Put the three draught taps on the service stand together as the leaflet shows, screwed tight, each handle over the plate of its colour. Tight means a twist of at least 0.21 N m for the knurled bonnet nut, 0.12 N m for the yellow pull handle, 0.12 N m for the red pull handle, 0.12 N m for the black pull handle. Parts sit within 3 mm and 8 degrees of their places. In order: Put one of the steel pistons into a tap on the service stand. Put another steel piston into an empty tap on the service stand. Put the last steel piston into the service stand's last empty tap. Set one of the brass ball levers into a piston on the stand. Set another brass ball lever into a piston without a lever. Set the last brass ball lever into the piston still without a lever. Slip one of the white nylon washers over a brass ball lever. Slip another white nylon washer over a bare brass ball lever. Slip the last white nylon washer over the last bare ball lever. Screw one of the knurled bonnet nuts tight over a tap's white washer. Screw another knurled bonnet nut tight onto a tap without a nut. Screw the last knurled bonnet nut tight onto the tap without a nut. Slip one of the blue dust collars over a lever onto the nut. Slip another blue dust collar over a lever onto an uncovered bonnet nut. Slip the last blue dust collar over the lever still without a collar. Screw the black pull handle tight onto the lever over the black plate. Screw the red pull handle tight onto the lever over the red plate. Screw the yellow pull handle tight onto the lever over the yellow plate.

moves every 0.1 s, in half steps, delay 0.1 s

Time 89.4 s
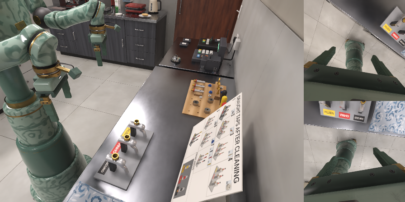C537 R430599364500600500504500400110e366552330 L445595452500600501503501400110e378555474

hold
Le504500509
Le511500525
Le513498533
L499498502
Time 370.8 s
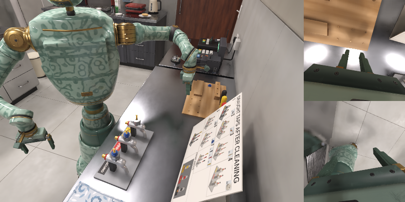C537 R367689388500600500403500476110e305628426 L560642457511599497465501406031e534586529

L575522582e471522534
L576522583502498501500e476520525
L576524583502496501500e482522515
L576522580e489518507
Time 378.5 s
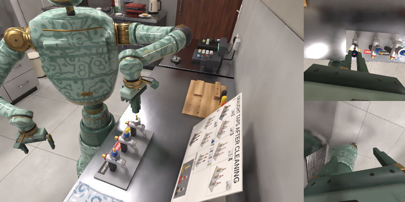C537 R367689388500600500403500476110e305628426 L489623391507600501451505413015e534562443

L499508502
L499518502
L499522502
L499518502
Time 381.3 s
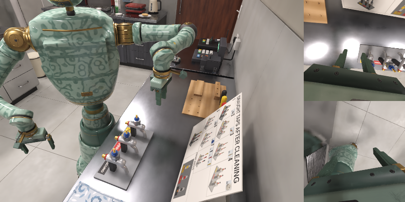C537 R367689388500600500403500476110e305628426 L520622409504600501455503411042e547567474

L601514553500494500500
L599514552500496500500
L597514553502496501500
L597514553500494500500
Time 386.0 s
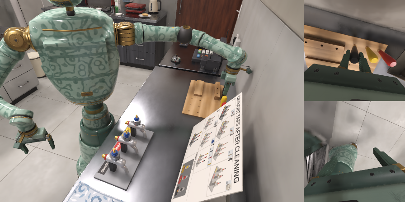C537 R367689388500600500403500476110e305628426 L608643457500600501469501405026e548576494

hold
hold
L498480499
L497456498
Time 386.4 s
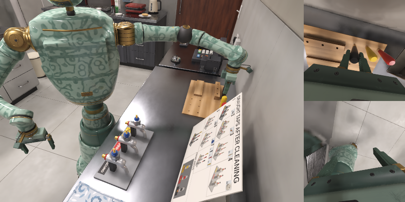C537 R367689388500600500403500476110e305628426 L608642457500600501469501405026e548576494

L491428495
L483410490
L468406476501498503500
L451414461501496503500
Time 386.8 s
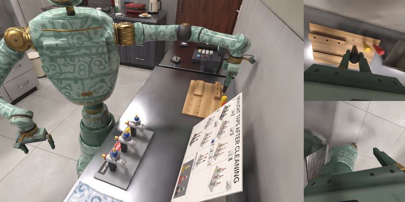C537 R367689388500600499403500476110e305628426 L604623454500600500470500405026e547573497

L433438448
L420464439500496500500
L412482433
L411492431501496503500
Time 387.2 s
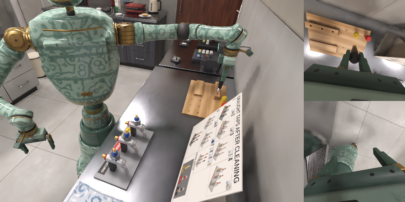C537 R367689388500600500403500476110e305628426 L589614442501600501472501404026e547573499

L409494430501494503500
L409494430
L408494431499496502500
L408494431499496502500
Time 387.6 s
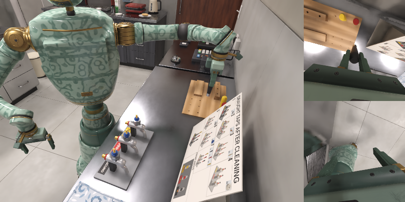C537 R367689388500600500403500476110e305628426 L573613428501600501475501403026e547572495

Re500500500 L409494430501496503500e502488450
L409494430501496503500e500484444
L411492431500496500500
L412494433500496500500
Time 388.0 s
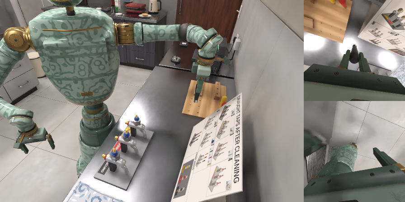C537 R367689388500600500403500476110e305628426 L554612413500600501478501402026e548570485

L412492433499496502500
L413492432499496502500
L413492432499496502500
L413492432500494500500
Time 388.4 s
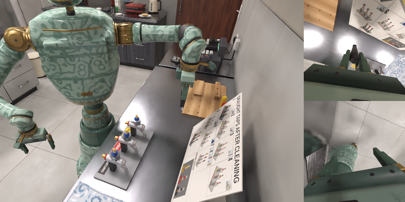C537 R367689388500600500403500476110e305628426 L536610398500600501481501402026e546567470

L412492433
L412494433500496500500
L413494432497496501500
L413492432497496501500
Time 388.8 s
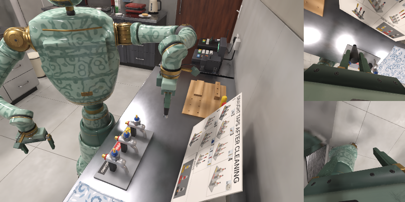C537 R367689388500600500403500476110e305628426 L515609382500600502485502401026e538563448

L413492432500496500500
L413492432500496500500
L413492432497496501500
L414492433497496501500
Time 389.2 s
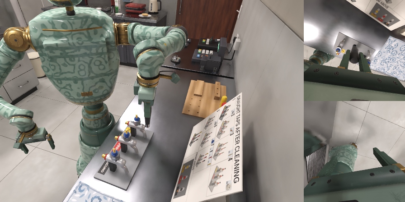C537 R367689388500600500403500476110e305628426 L499608369500600502488502401026e529560435

L414492433498494499500
L414492433
L418496438497496501500
L430502446497496501500
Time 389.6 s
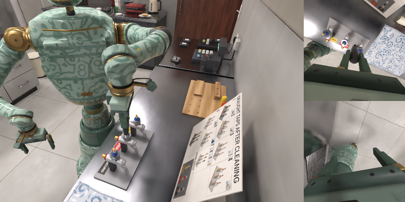C537 R367689388500600500403500476110e305628426 L479607352500600502492502400026e506558418

L454512463
L479518481
L495514492
hold
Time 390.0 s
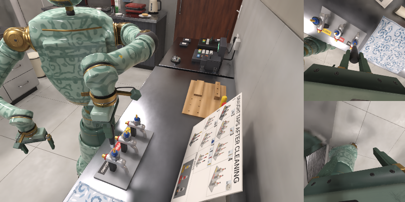C537 R367689388500600500403500476110e305628426 L472609347500600501493501400026e498560413

hold
hold
hold
hold
L502498504
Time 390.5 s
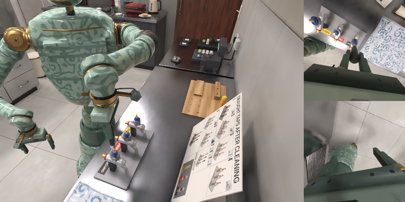C537 R367689388500600500403500476110e305628426 L472610347500600501493501400026e498560413

hold
hold
hold
L503506499
L503514499
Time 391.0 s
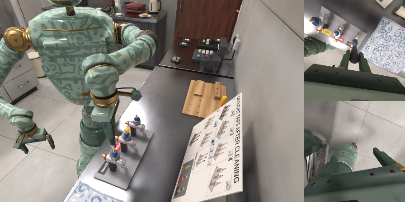C537 R367689388500600500403500476110e305628426 L473610347500600501493501400026e499561414

L503516499
L500514500
L500512500
L502510501
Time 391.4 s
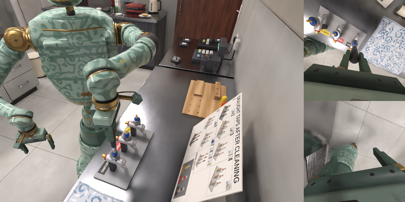C537 R367689388500600500403500476110e305628426 L473613347500600501493501400026e499562413

L502506501499500502500
hold
hold
hold
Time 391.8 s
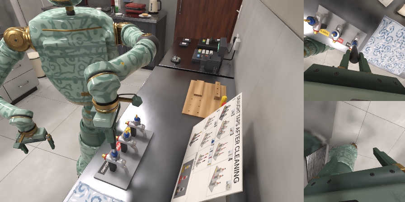C537 R367689388500600500403500476110e305628426 L473614347500600501492501400026e499563413

L502502501
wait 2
L502502501500548500500
L502502501500598500500
L502502501500620500500
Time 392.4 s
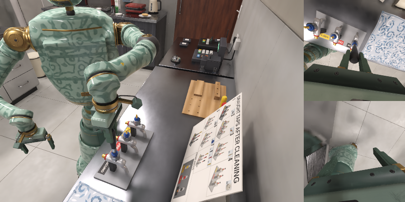C537 R367689388500600500403500476110e305628426 L473614347500600501460501409026e499565413

L502502501500620500500
L502502501500622500500
L502502501500622500500
L502502501502622501500
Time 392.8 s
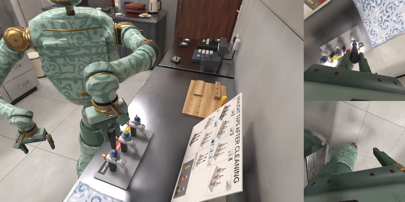C537 R367689388500600500403500476110e305628426 L473614347501600500404501473026e499570413

L502502501500622500500
L502502501500622500500
L502502501500622500500
L502502501500620500500
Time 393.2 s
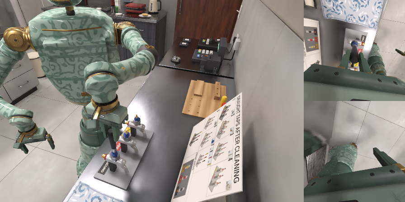C537 R367689388500600500403500476110e305628426 L473614347501600500412501548026e499573412

L502502501500622500500
L501502503500622500500
L501502503500622500500
L502502501500622500500
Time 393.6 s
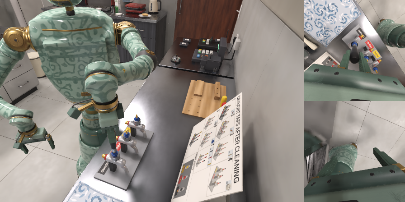C537 R367689388500600500403500476110e305628426 L473614347501600499493501600026e497579412

L502502501500620500500
L502502501500622500500
L502502501500622500500e499508502
L503502502500622500500
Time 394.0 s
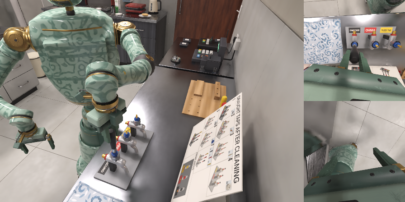C537 R367689388500600500403500476110e305628426 L473614347500600499573501569026e496582412

L503502502500620500500e502502501
L503502502500620500500e503498499
L503502502500620500500e504494500
L502502501500620500500e499496497
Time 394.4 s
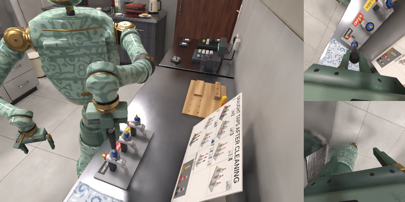C537 R367689388500600500403500476110e305628426 L473614347499600499599501487026e496582412

L502502501500620500500e498500499
L502502501500620500500
L502502501502614501500
L502500501502572501500
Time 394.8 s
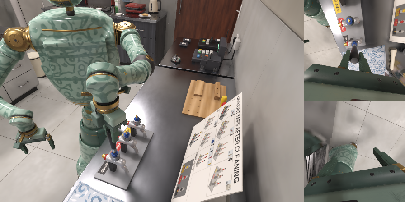C537 R367689388500600500403500476110e305628426 L473614347499600500563501422026e495582412

L502500501500528500500
hold
hold
L502502501502500501515
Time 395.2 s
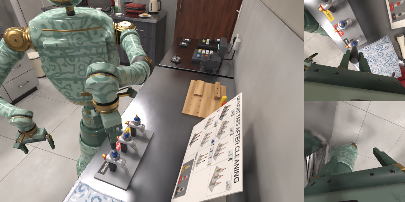C537 R367689388500600500403500476110e305628426 L473614347500600501544501410026e494584411

L502502501502500501512
hold
hold
L499498502498492499514
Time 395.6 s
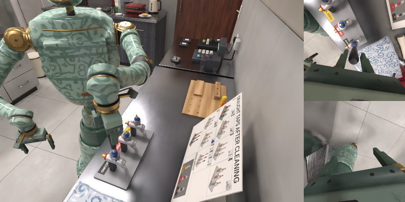C537 R367689388500600500403500476110e305628426 L473615347499600501544502410038e494584411

L499498502498450499500
L500498500498404499500
L500498500501382498500
L500500500501378498500
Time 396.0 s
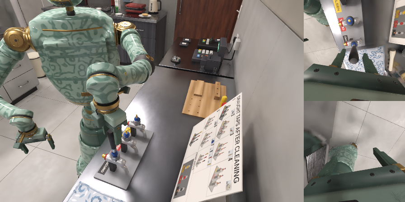C537 R367689388500600500403500476110e305628426 L473615347500600500580500440052e495582412

L500498500500378500500
L499498502500378500500
L499498502500380500500
L500498500500380500500
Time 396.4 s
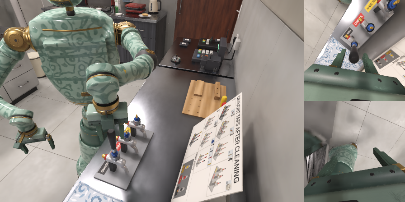C537 R367689388500600500403500476110e305628426 L473615347500600500593500536052e498576412

L500500500500378500500
L501500503500378500500
L501498503500380500500
L501498503500378500500
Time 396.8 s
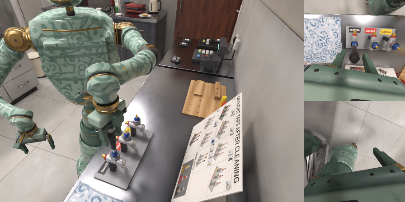C537 R367689388500600500403500476110e305628426 L473615347500600500530500595052e500572413

L500498500500378500500
L500498500502378501500
L500498500502378501500
L499498502500378500500
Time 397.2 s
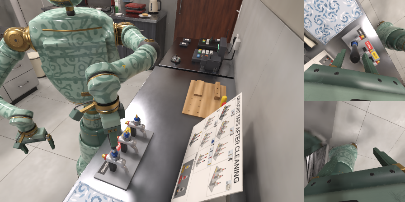C537 R367689388500600500403500476110e305628426 L473615347500600500444500583052e500567413

L499498502500378500500
L500498500500378500500
L500500500500380500500
L499500502500380500500
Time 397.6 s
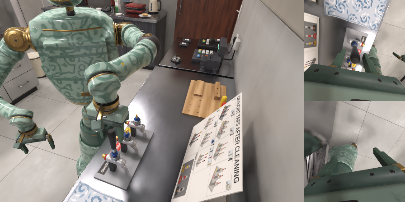C537 R367689388500600500403500476110e305628426 L473615347500600500400500508052e500562414

L499498502500378500500e493470503
L501498503502386501467
L502496501500428500500
L500498500500474500500
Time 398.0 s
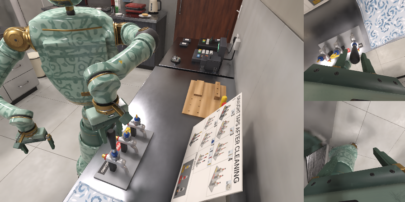C537 R367689388500600500403500476110e305628426 L473615347500600501420500440028e498558414

hold
L502500501499510502500
L502500501499550502491
L502500501500596500500
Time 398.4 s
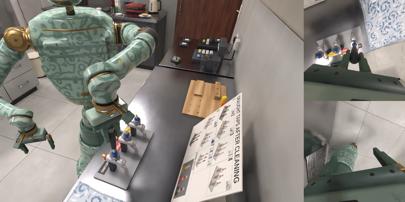C537 R367689388500600500403500476110e305628426 L473615347500600500415500448026e498558414

L502500501500618500500
L502500501499622502500
L502500501500622500500
L502500501500622500500
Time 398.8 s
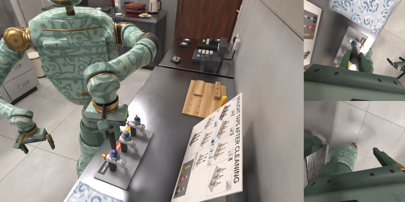C537 R367689388500600500403500476110e305628426 L473615347500600500406500533026e500564413

L502500501500622500500e501518498
L503500502500622500500
L503500502500622500500
L503500502500622500500
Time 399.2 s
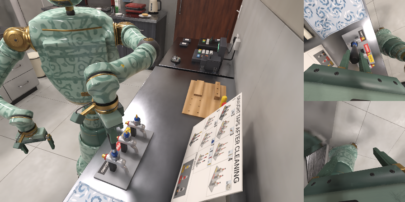C537 R367689388500600500403500476110e305628426 L472615347500600500457500590026e500567413

L503500502500622500500
L502500501500622500500
L502500501500620500500
L502500501500622500500
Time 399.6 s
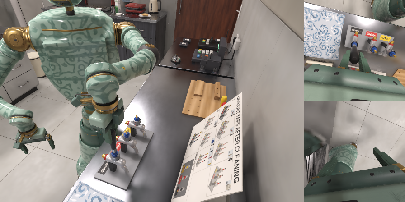C537 R367689388500600500403500476110e305628426 L472615347500600500544500590026e499572413

L502500501500622500500
L503500499500622500500
L503500499500622500500
L502500501500622500500
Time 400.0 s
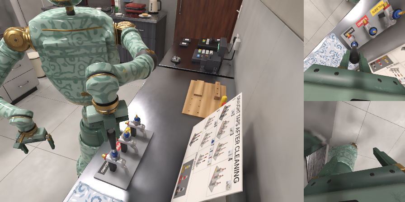C537 R367689388500600499403500476110e305628426 L473615347500600500599500511026e497579412

L502500501500622500500
L502500501500622500500
L500500500500622500500
L500500500500614500500
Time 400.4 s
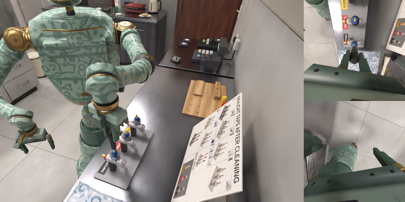C537 R367689388500600500403500476110e305628426 L473615347500600500578500438026e496582412

L500500500499572502500
L500500500500528500500
hold
hold
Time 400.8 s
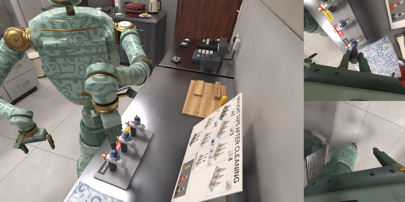C537 R367689388500600500403500476110e305628426 L473615347500600500544500410026e493584411

L500500500500500500514
L500500500500500500512
hold
hold
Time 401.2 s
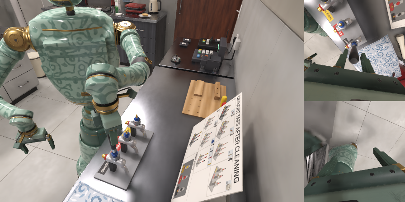C537 R367689388500600500403500476110e305628426 L473615347500600500544500410038e493584411

L499498502500490500514
L499498502500450500500
L502498501500406500500
L502498501500382500500
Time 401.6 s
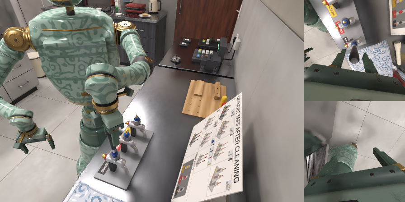C537 R367689388500600500403500476110e305628426 L473615347500600500565500424052e494584411

L499498502500378500500
L499498502500378500500
L500500500500378500500
L502498501500378500500
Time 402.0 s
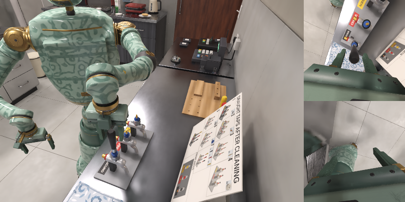C537 R367689388500600500403500476110e305628426 L473615347500600500599500514052e497578412

L502498501500378500500
L500498500500378500500
L499498502500378500500
L499498502500380500500
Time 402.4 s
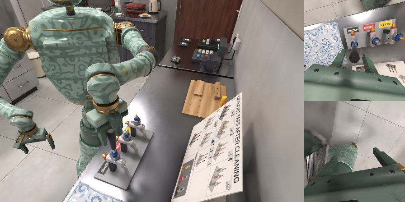C537 R367689388500600500403500476110e305628426 L473615347500600500550500586052e499573413

L500498500500380500500
L502500501500378500500
L501498503502378501500
L499498502502378501500
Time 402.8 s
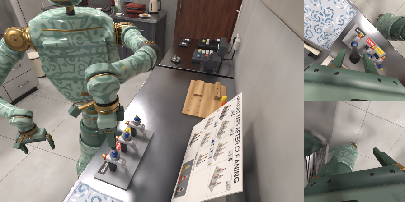C537 R367689388500600500403500476110e305628426 L473615347500600500464500593052e500568413

L500498500500378500500
L500498500500380500500
L501498503500378500500
L499498502500378500500e496470502
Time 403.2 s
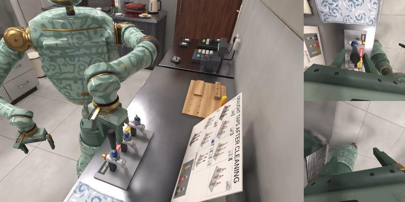C537 R367689388500600500403500476110e305628426 L473615347500600500405500530052e500564414

L500498500500378500500
L500498500500378500500
L502498501500388500467
L502500501500428500500
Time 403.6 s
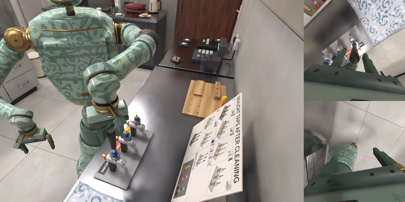C537 R367689388500600500403500476110e305629426 L473615347500600500416500446035e499558414

hold
L502498501499496502500
L501500503499508502500
L499500502500550500500
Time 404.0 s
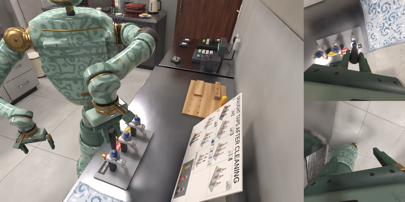C537 R367689388500600500403500476110e305629426 L473615347500600500423500436026e498558414

L501500503500596500490
L501500503500620500500
L501500503500622500500e505522499
L501500503502622501500
